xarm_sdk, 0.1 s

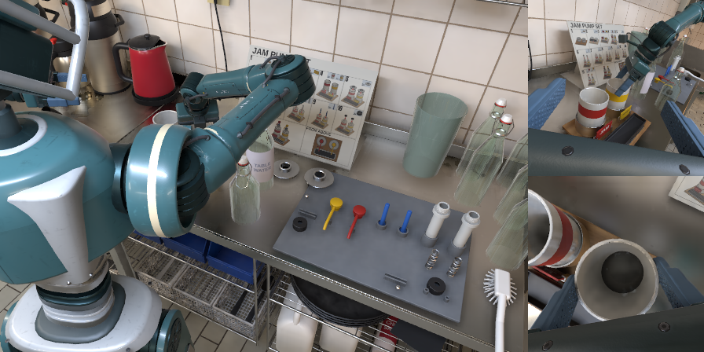R 538 -137 125, 40 13 -91, 30 -95 0, 83. L 498 167 273, 24 -97 -10, -97 -24 -1, 110. Base. Camera -400 -401 819, 73 6 -68, 7 -100 0
right.set_servo_cartesian([537.8, -137.3, 125.5, -179.8, -24.6, 17.4])
right.set_gripper_position(638)
left.set_servo_cartesian([498.3, 167.4, 273.5, -172.9, -84.3, -83.4])
left.set_gripper_position(850)
base.move(0.0, 0.0, 0.0)

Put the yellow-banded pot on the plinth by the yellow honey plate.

right.set_servo_cartesian([537.2, -137.5, 124.9, -180.3, -24.5, 17.6])
right.set_gripper_position(562)
left.set_servo_cartesian([498.3, 167.5, 273.2, -172.9, -84.3, -83.4])
